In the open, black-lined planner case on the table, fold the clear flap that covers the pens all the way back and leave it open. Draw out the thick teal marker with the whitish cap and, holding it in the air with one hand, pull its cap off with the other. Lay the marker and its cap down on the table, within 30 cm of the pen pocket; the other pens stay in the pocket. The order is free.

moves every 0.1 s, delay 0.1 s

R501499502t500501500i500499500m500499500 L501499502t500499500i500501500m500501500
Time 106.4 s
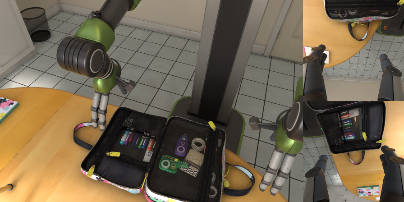C546 R471630369500600500461500408126t500425646i512574647m488574647e496544428 L573630326500600500539500592126t500575645i512426647m488426647e598544385

R500500502498501499500t500509500i500491500m500491500 L493501500494497498500t500491500i500509500m500509500
R498501502495502496500t500512500i500488500m500488500 L481506497486493496500t500488500i500512500m500512500
R496502503492502494500t500511499i500489499m500489499 L469508496479489495500t500489500i500511500m500511500
R495503503491503493500t500502500i500499500m500499500 L463508497475486495500t500489500i500511500m500511500
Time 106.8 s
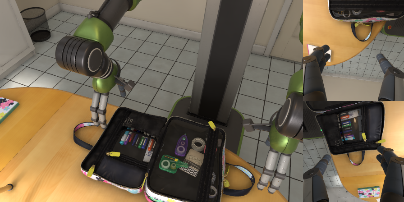C546 R471631369503600496460498408108t500437646i512562647m488562647e495546430 L568632325504599488533510594109t500564646i512438647m488438647e596546389

R494503504490503493500t500512501i500492501m500492501 L459506499473483496500t500489500i500511500m500511500
R494502503490503493500t500503500i500498500m500498500 L458504502473482498500t500489500i500511500m500511500
R495502503490503493500t500512501i500490501m500490501 L457502505474481501500t500497500i500502500m500502500
R495501502489503493500t500498499i500500499m500500499 L457499509476481504500t500488500i500509500m500509500
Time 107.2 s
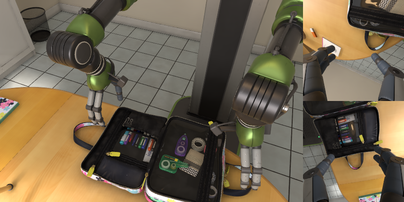C546 R469632370511598485456491410095t500444646i512557647m488557647e494549436 L554634324513591461516537592086t500552646i512449647m488449647e591551398

R495501503489503494500t500497499 L457498513477480507500t500498500i500502500m500502500
R495499502489503494500 L457496518478479510500t500488500i500510500m500510500
R494498503489503494500 L458495523480478512500t500502500i500499500m500499500
R494498503489503494500i500501500m500501500 L458494528482478514500
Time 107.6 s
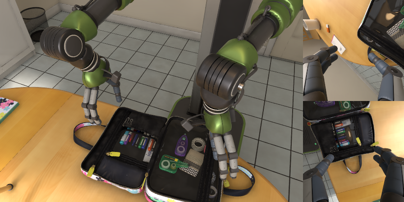C546 R467632370518594473453484413099t500442645i512557647m488557647e492552441 L540633328518580443491559580071t500544646i512455647m488455647e588555408

R494497503489503495500 L458494532484478516500
R494497503489503496500 L459495536486478518500
R494495502489503496500 L459494540488479520500
R494495503488503496500 L460494543491479522500
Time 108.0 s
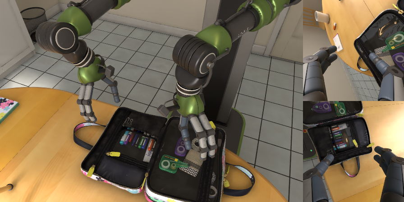C546 R465631370522590462449477417100t500441645i512558647m488558647e492554445 L527631337519573435464567565079t500549646i512452647m488452647e588558415

R493494503488503496500 L461495547494480524500
R493493503488503496500 L462495550496480525500
R493492503488503496500 L464496554499481526500
R493491504488503497500 L465495556502482527500
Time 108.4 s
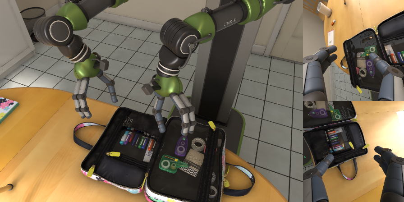C546 R462629371525583449445469423100t500441645i512558647m488558647e492557451 L513630352516573433434558547080t500549646i512452647m488452647e589562424

R493491504488503498500 L466495559505484527500
R493490504488503498500 L466495561507485527500
R493490504488503498500 L467494563509486527500
R492489504488504498500 L468493564511488527500
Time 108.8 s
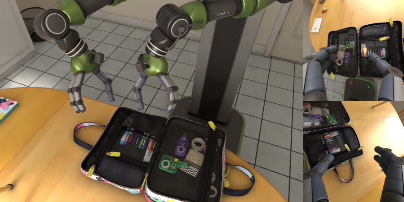C546 R460627371525574438441461429100t500441645i512558647m488558647e492560456 L501628372505579439412532535080t500549646i512452647m488452647e592565432

R494491504491503498500 L476493552510491522500
L486495532
L495498514
R501499500499500500500
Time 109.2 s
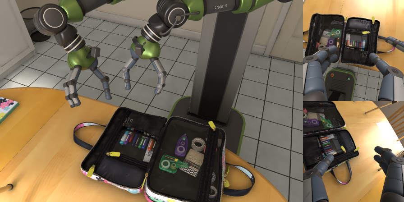C546 R457624372525567430438456435100t500441645i512558647m488558647e493561460 L493627387492584446404509527080t500549646i512452647m488452647e596566437

L501500501501500501500
hold
hold
hold
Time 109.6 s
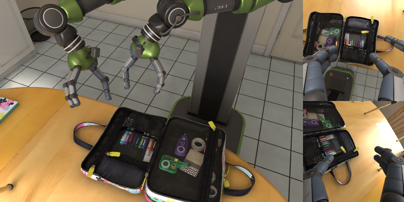C546 R457624372525567430438455435100t500441645i512558647m488558647e493561460 L492627388491585447404507527080t500549646i512452647m488452647e596567438

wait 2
R502498501 L502499501
hold
L502498501
hold
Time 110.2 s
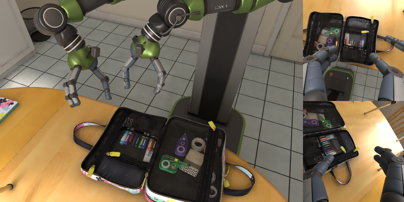C546 R457624372525567430438455435100t500441645i512558647m488558647e493562460 L493627388491585447404507527080t500549646i512452647m488452647e596567438

R502499501
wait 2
L502500500
R502503500e499504499 L502504500e499504500
R502511500e499511499 L502511500e499511500
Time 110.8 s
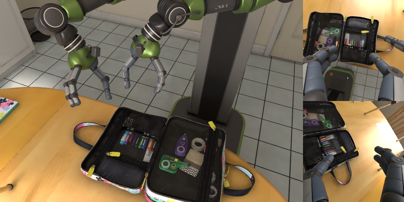C546 R458624372525567430438455435100t500441645i512558647m488558647e493562460 L493626388491585447404507527080t500549646i512452647m488452647e597567438

R502520501e499519499 L501520501e499519500
R501527501e498523498 L501528501e498524499
R501530501e498525498 L501531501e498526499
R501529500e498526498 L501529500e498526499
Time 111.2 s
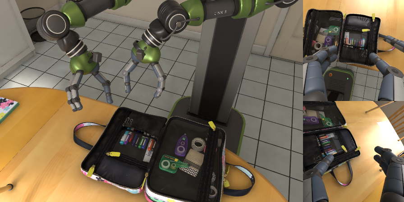C546 R458630372525567430438455435100t500441645i512558647m488558647e493567460 L493632388491585447404507527080t500549646i512452647m488452647e597572438

R501528500e499526499 L501527500e499527500
R501526500e499527499 L501526500e499527500
R501526501e499527499 L501526501e499527500
R501526501e499527499 L501526501e499527500
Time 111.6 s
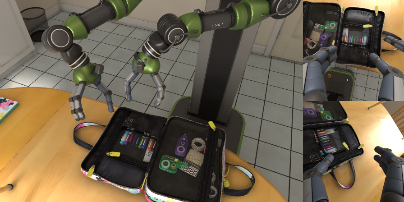C546 R458640372525567430438455435100t500441645i512558647m488558647e493575460 L493642388491585447404507527080t500549646i512452647m488452647e596581438

R501526501e499527499 L501526501e499527500
R501524501e500527499 L501524500e499527500
R501519500e500527500 L501519500e500527500
L501511500
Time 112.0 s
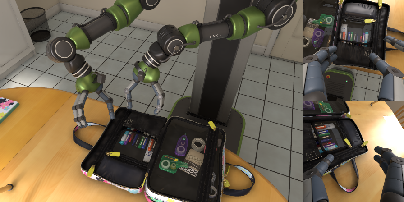C546 R458649372525567430438455435100t500441645i512558647m488558647e493585460 L493651388491585447404507527080t500549646i512452647m488452647e596590438

hold
L502501501
R502500501
hold
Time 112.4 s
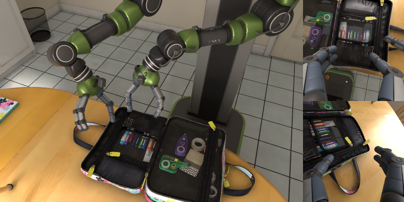C546 R458651372525567430438455435100t500441645i512558647m488558647e493589460 L493654388491585447404507527080t500549646i512452647m488452647e597594438

hold
hold
R504504501 L499515508
R507509502 L497529515
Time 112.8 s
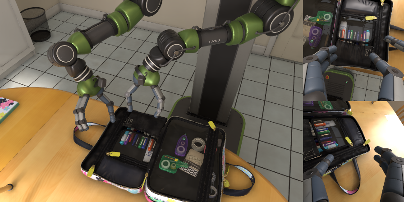C546 R458652372525567430438455435100t500441645i512558647m488558647e493589460 L493654388491585447404507527080t500549646i512452647m488452647e597594438

R510513503 L497533515
R511514503 L498526510
R511514503 L500520505
R510513503 L501516502
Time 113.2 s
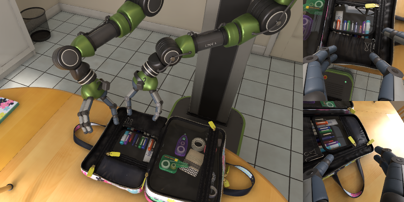C546 R461656373525567430438455435100t500441645i512558647m488558647e494590461 L491664392492584447404507527080t500549646i512452647m488452647e594594438

R508509502 L503513500
L504512500t500503500
Lt500504500m500501500
Lt500505500
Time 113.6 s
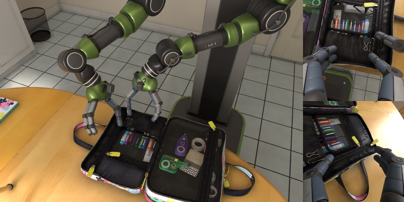C546 R463659374525567430438455435100t500441645i512558647m488558647e495590461 L491665392490584447404506528077t500546646i512452647m488451646e593593438

Lt500506500m500502501
R500500500 Lt500507500m500503501
Lt500508500
Lt500508500m500503501
Lt500509500m500503501
L504514500
L504517501t500510500
L503518502m500504502
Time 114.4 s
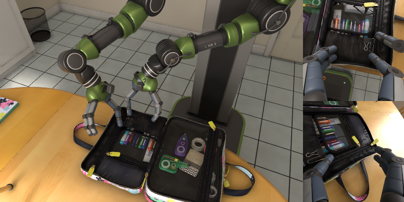C546 R463659374525567430438455435100t500441645i512558647m488558647e495590461 L491665392490584447404506528078t500546645i512452647m488451646e593593438

L501519503t500511500
L500519505
L500519506t500512500m500507502
L500520506t500513500
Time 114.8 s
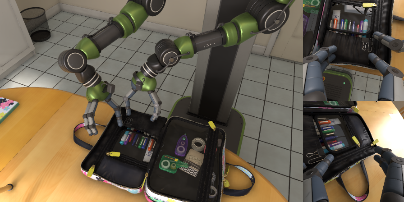C546 R463659374525567430438455435100t500441645i512558647m488558647e495590461 L490665393490583446404506528083t500549646i512452647m488446646e592593438

L502518505t500499500m500512502
Lt500493500m500516502
L507515504m500521503
Lt500496500m500523503
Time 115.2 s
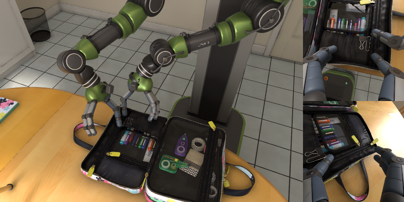C546 R462659374525567430438455435100t500441645i512558647m488558647e495590461 L488666393494583445405512529089t500552645i512452647m488440645e588591438

R501499500 Lm500525502
Lt500493500i500505500m500513503
Lt500485499i500511499m500516502
R501502499 Lt500478498i500515499m500521502
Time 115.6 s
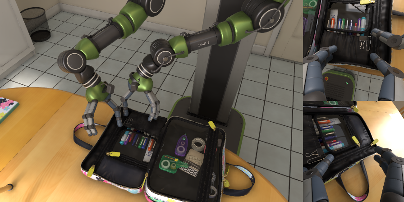C546 R463659374525567430438455435100t500441645i512558647m488558647e495590461 L488666393494583445405512529084t500549645i512454647m488441645e588591438

R503505498 L508516503t500484499i500509499m500519502
R505508496 L509518502t500488499m500520502
R505510494 L510519502t500494500i500497500m500517502
R505510493 L511520502t500496500i500495500m500516502
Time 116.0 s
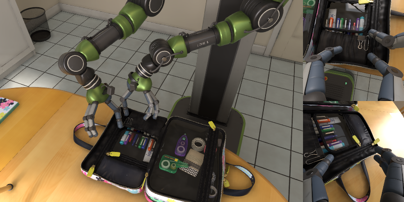C546 R463661373525567430438455435099t500442645i512558647m488558647e495590461 L487666394493583445405511529075t500544645i512465646m488438644e588591438

R505509494 L511520502i500495501m500516503
R505507493500501500500t500498500 L511520502t500498500m500515503
R505505492t500497500 L511521502i500497500
R506503491t500496500 Lt500499501m500514504
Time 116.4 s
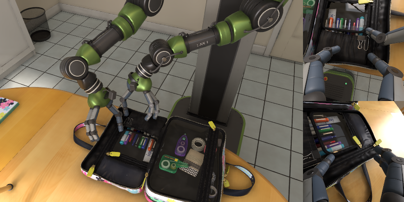C546 R464663371525567430438455435097t500444646i512558647m488558647e494589459 L487666394493583445405512529078t500544645i512460647m488437643e587591438

R507502490t500495499 Lt500500501i500498500
R508502490 Li500498500
R508502491 Lt500502500m500514503
Rt500498500
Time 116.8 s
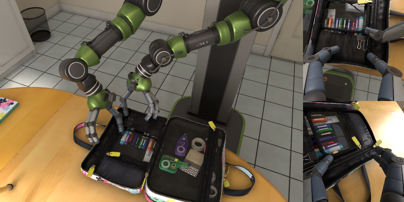C546 R464664369525568431439456434101t500440645i512558647m488558647e493588456 L486666394493583445405511529079t500542645i512458646m488436643e587591438

L513521501
R508501495 Lm500514504
Rt500500501 Li500499500
R508501495
R508498495t500501501 L512521502
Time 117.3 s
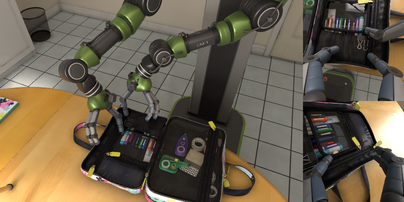C546 R464664368526568432440455433102t500439645i512558647m488558647e493588456 L487667394493583445405511529079t500543645i512457646m488436643e587591438

R508495495
R508492494
R508489494
R505490496t500501500
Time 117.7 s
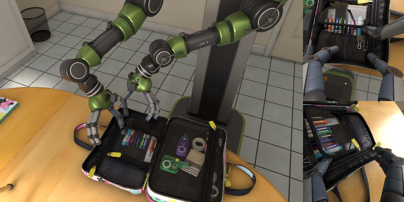C546 R466662367525567431440455434101t500440646i512558647m488558647e494588456 L487667393493583445405511528080t500543645i512457646m488436643e588591438

R501491499 L511521502
R498494500 L510521503
hold
hold
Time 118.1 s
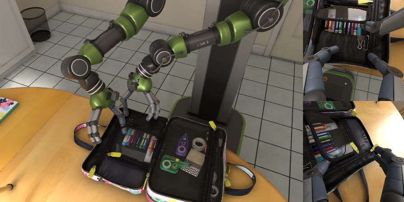C546 R467659367524567430438455436101t500440646i512558647m488558647e495589457 L487667393493583445405511528080t500544645i512457646m488436643e587591438

hold
R502499499 L512521502
hold
hold
L511521502
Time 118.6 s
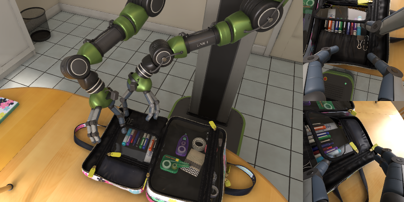C546 R467659367524567430438455436101t500440646i512558647m488558647e495589458 L487667393493583445405511528080t500543645i512457646m488436643e587591438

R502493498498503499500 L511513502t500503501
R505479495495509496500 L512500502t500505501i500497501
R506472494494515494500 L513488501t500507500i500494500
R505473494496520493500 L512476501t500505500i500494500
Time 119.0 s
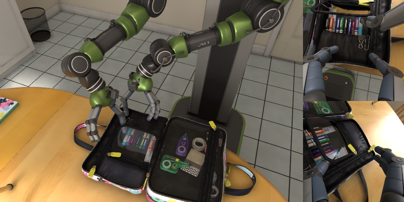C546 R467654365521564426431455443101t500440646i512558647m488558647e498591461 L489666394494584446405511528084t500550646i512454647m488443645e590592438

R502478495498522493500 L511471500503500507500t500502500m500508502
R499483494499524493500 L512475499504503509500m500503500
R497487493501524493500 L514485498506505511500m500501500
R496490490503523492500 L515491496506506512500i500499500
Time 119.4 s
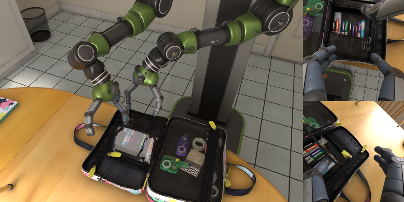C546 R467649363507562422417460461101t500440646i512558647m488558647e502594465 L492658394487585450405503530084t500552646i512450647m488450647e597595439

R495492488505523492500 L515494496507506512500m500499500
R495494486507522491500 L516495496507506512500
R494496485508522491500 L517496497507505512500
R494498483509521490500 L517496497507505512500
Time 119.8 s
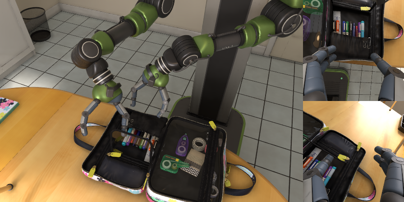C546 R465646359493567426406470482101t500440646i512558647m488558647e504594466 L496656392472586458407488536085t500552646i512450647m488450647e607597440

R493501482510520490500 L517495497507506512500
R492504481510520489500 L516495497507506512500
R496506487512519489500t500508500i500492500m500492500 L516496497506506512500
R504507497513517488500t500511500i500488500m500488500 L516496497506506512500
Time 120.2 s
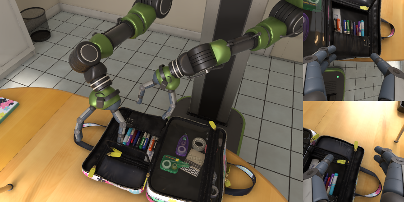C546 R462647353485576437402482502100t500441646i512558647m488558647e502592460 L501655392458585467413473540085t500552646i512450647m488450647e615598442

R513507509515515489500t500511500i500488500m500488500 L516496497507506512500
R520507519517514489500t500511500i500488500m500488500 L517495497507506512500
R523508524518514489500t500511500i500488500m500488500 L516495497507506513500
R524509526518514489500t500511500i500488500m500488500 L516495497507506513500
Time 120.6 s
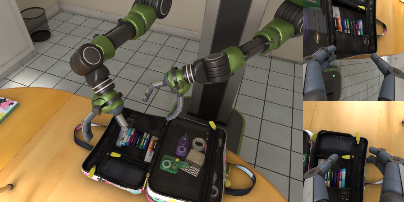C546 R466650356486588454402493518071t500455646i512543647m488543647e502591458 L506654391445580477420458543085t500552646i512450647m488450647e620599444

R524512526518512488500t500512500i500488500m500488500 L516496497507506512500
R522516526518508487500t500512500i500488500m500488500 L516496497507506512500
R520522527519504485500t500512500i500488500m500488500 L516496497507506512500
R518527527519501484500t500512500i500489500m500489500 L516496497507506512500
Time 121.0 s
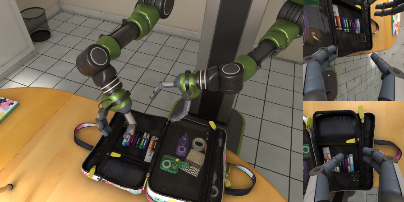C546 R473655365494597475404501529042t500469646i512528647m488528647e504592459 L511652390433573487430444545085t500552646i512450647m488450647e623599445

R514524523516500486500t500507498i500495499m500495499 L513497498505505510500
R509515515t500503500i500497500m500497500 L508497499
R504506507t500506498i500495499m500495499 L504499500502501503500
Rt500514495i500490497m500490497
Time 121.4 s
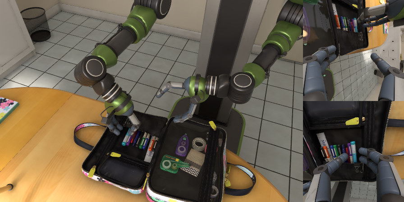C546 R478662372507599491405510531026t500478645i512521646m488521646e501590455 L515651389425566495439435545085t500552646i512450647m488450647e623599445

Rt500502500i500498500m500498500
R501500501t500496502i500502501m500502501
hold
hold
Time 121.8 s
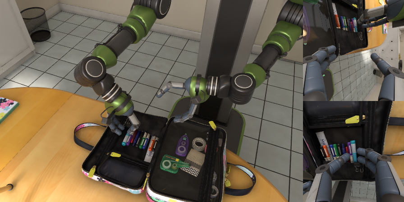C546 R478662372508599492405510531018t500482645i512517646m488517646e501589455 L515651389425566495439434544085t500552646i512450647m488450647e623599445

R500500500
R500501500 L500500501
hold
hold
hold
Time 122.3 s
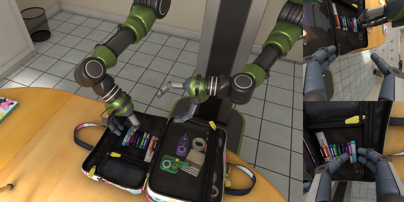C546 R478663372508599492405510531021t500480645i512518646m488518646e500589454 L515651389425566495439434544085t500552646i512450647m488450647e623599445

R501501501500498495500
R501504501500497490500
R500506501500496487500
R500506500500495487500
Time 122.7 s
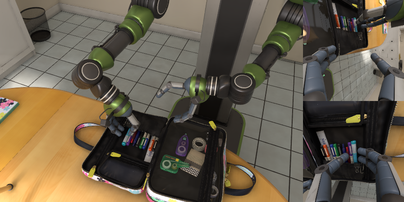C546 R478664372514599492406516529021t500480645i512518646m488518646e499588453 L515651389425566495439434544085t500552646i512450647m488450647e622599445

R500508500500497490500
R501510501
R504509500
R507505500 L501499501
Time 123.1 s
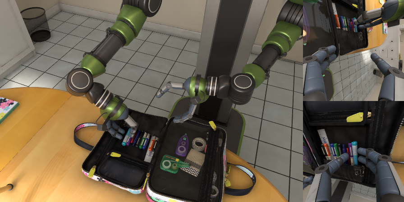C546 R478667372525596493407526526021t500480645i512518646m488518646e492583446 L514651389425566495439434544085t500552646i512450647m488450647e623599445

R509502498
R510501498
R510500497
R509500498
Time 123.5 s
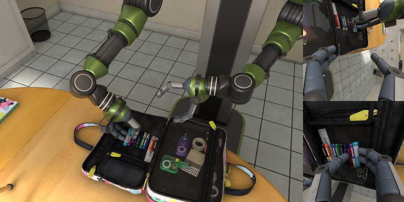C546 R480668371525597493407526526021t500480645i512518646m488519646e493583446 L515651389425566495439434544085t500552646i512450647m488450647e623599445

R507500499
hold
hold
hold
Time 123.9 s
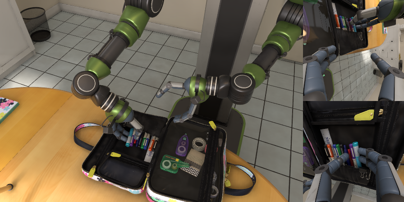C546 R482668371525597493407526526022t500480645i512519646m488519646e494583446 L515651389425566495439434544085t500552646i512450647m488450647e622599445

hold
R500499501502500507500i500501500
R499496500505501514500
R499494500506502520500m500500501
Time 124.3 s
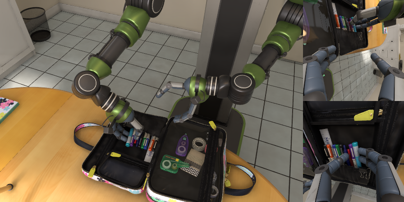C546 R482668371519598495406520526022t500480645i512519646m488519646e496585447 L514651389425566495439434544085t500552646i512450647m488450647e622599445

R498492500507502522500
R498493500507502522500
R497493500507502522500
R496493499506502523500m500500499
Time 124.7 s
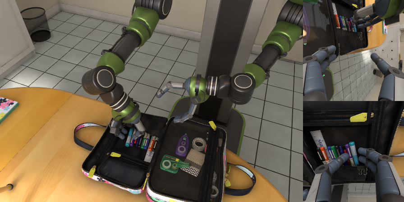C546 R481666371497600502404497529022t500480645i512519646m488519647e502588450 L515651389425566495439434544085t500552646i512450647m488450647e623599445

R497494500506502522500
R498499500504502516500
R499503500
R500505501
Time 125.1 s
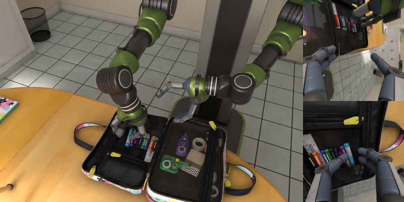C546 R479665371475597508408474530022t500480645i512519646m488519646e507589451 L515651389425566495439434544085t500552646i512450647m488450647e622599445

R500503501
R498502502
R496501502
R495502503
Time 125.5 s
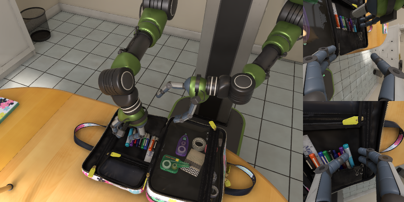C546 R478666371474596508409473530022t500480645i512519646m488519646e507589450 L515651389425566495439434544085t500552646i512450647m488450647e622599445

R496502503
R496503503
R495504503
hold
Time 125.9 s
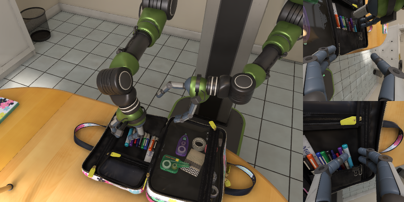C546 R477666371474596508409473530023t500479645i512519646m488519646e507589450 L515651389425566495439434544085t500552646i512450647m488450647e622599445

hold
hold
R499501501
R501498500t500502500
